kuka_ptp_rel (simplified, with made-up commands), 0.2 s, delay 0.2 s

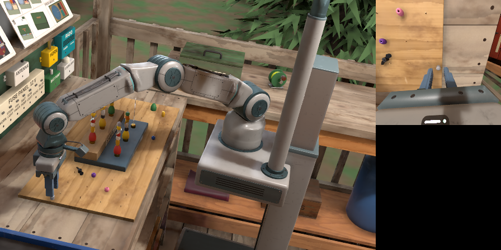R joints -44 63 12 46 -11 72 43, 518 526 50, -1 0 -100, -18 98 0, 27. Torso joints 518. Base. Camera 0 1448 865, 16 -86 -48, -96 -25 14

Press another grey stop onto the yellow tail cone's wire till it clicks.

PTP_REL {A1 0.01, A2 0.19, A3 -0.01, A4 -0.14, A5 0.00, A6 -0.04, A7 -0.04}
